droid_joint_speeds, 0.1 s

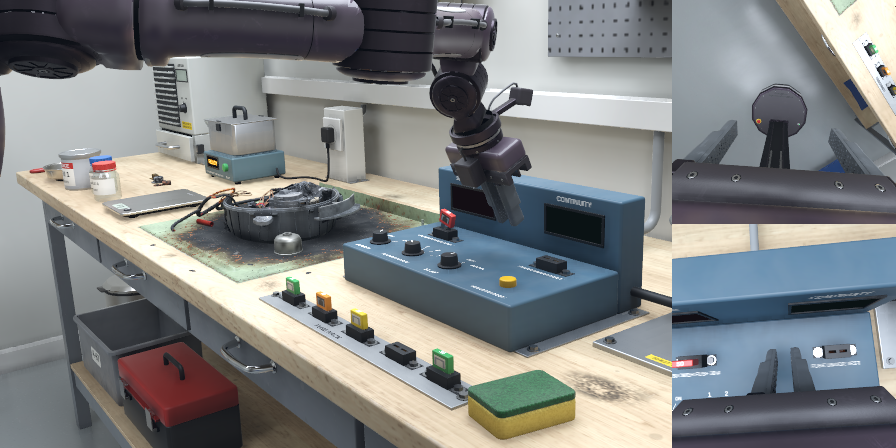R joints 70 70 -70 65 -67 -21 123, 558 -610 1030, 30 -30 -91, -70 -71 0, 15. L joints 162 7 -125 109 -40 60 -163, 375 -12 1280, 0 0 -100, 0 -100 0, 110. Torso joints 838. Camera -568 -633 1312, 94 23 -25, 22 -97 -6

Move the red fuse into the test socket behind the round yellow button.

[0.06, -0.01, 0.07, 0.04, -0.08, 0.03, 0.05, 0.60, 0.01, 0.01, 0.01, 0.02, 0.00, 0.00, 0.01, 0.00, 0.000]
